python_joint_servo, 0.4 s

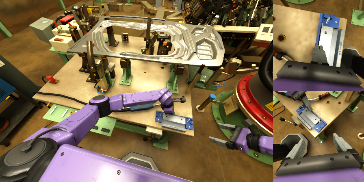R joints 81 111 75 126 103 49 -73, 376 -356 135, 37 53 -76, 82 -57 0, 94. L joints 57 5 101 74 48 73 -48, 481 -146 43, 2 -46 -89, -100 0 -2, 1. Torso joints 678. Base. Head 14 53. Camera 122 17 705, 58 15 -80, 24 -97 0
right.servo_j([1.408, 1.937, 1.317, 2.199, 1.789, 0.853, -1.272])
right.gripper.move(0.094)
left.servo_j([1.001, 0.094, 1.758, 1.285, 0.834, 1.269, -0.834])
left.gripper.move(0.001)
torso.move(0.678)
base.move(0.000, 0.000, 0.000)
head.move(0.243, 0.924)

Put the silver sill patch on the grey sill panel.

left.servo_j([0.985, 0.089, 1.753, 1.263, 0.836, 1.246, -0.843])
left.gripper.move(0.000)
